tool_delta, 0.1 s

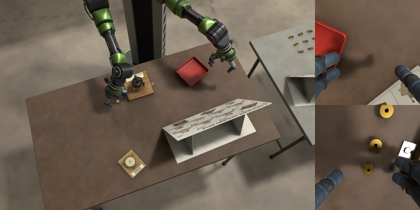R -224 1313 600, 0 100 0, 77 0 64, 69, tips 0 -43 146, 12 46 148, -12 42 147. L 314 1202 736, 0 100 0, 87 0 -50, 75, tips 0 47 145, 12 -45 147, -12 -45 147. Base. Camera 1341, -1 92 40, 100 1 0

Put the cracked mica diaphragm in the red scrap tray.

R500500462500500500498t500500500i500496499m500500500 L501500500500500500499t500500500i500500500m500500500 B500500500
